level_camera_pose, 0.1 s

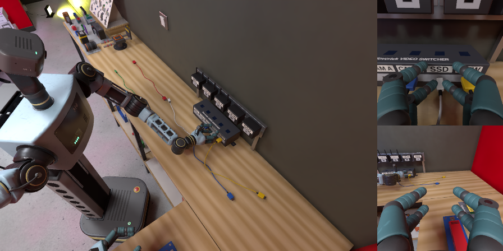R -179 776 137, 86 21 46, 47 0 -88, 44, tips 19 -30 131, 19 30 131, -19 29 131, -19 -30 131. L 125 945 699, 80 22 56, 58 0 -82, 41, tips 18 28 131, 19 -29 131, -19 -11 129, -19 11 129. Base. Camera 1852, 0 79 62, 100 0 0
R455694284586521546547500412044t500500500i500500500m500500500r500500500 L531736425580522556558500418041t500500500i500500500m500500500r500500500 B500500500

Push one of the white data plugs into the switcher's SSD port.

R456694284586521546547500412044 L533737427579522557559500419063t500518500i500485500m500544459r500456460
